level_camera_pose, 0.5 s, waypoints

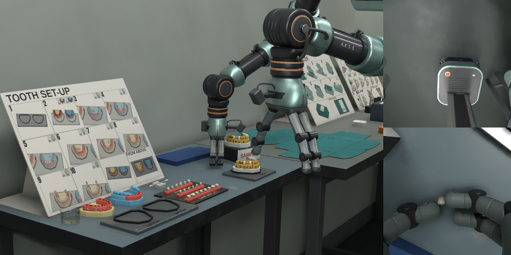R 82 470 1846, 0 100 4, 0 4 -100, 9, tips 0 -16 130, 12 6 130, -12 13 131. L 174 273 1148, 0 100 0, -56 0 83, 126, tips 0 75 145, 12 -74 147, -12 -74 147. Base. Camera 1293, 0 19 98, 100 -2 0
R520618711500600504500504400009t500500500i500500500m500500500 L544568537500600500444500583126t500500500i500500500m500500500 B500500500

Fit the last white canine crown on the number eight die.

R521614711499600504514504401009t500502499i500506500m500499500
